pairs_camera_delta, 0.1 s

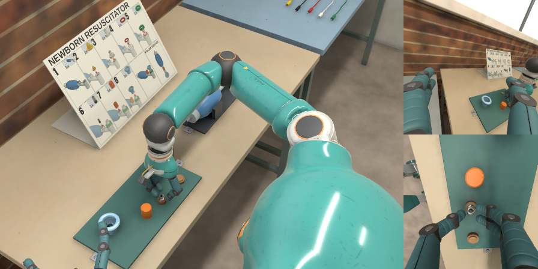R -101 152 1340, -1 71 70, -85 -38 37, 18, tips 0 -18 145, 12 16 146, -12 17 147. L -254 216 975, -50 -57 65, 85 -46 25, 126, tips 0 75 145, 12 -74 147, -12 -74 147. Base. Camera 1919, 1 -70 -71

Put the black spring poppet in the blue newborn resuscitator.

R: position x=+0 y=+2 z=+1 grip=-1 thumb thumb_x=+0 thumb_y=+0 thumb_z=+0 index index_x=+0 index_y=+0 index_z=+0 middle middle_x=+0 middle_y=+0 middle_z=+0
